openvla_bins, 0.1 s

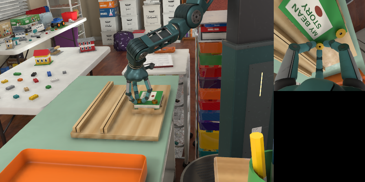R 6 34 1193, 8 92 39, 22 37 -90, 22, tips 0 -20 151, 19 11 152, -15 9 153. Base. Camera 1340, -8 -92 -39

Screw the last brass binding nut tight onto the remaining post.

128 128 128 125 91 112 41 128 128 128 128 128 128 128 128 128 128 128 128
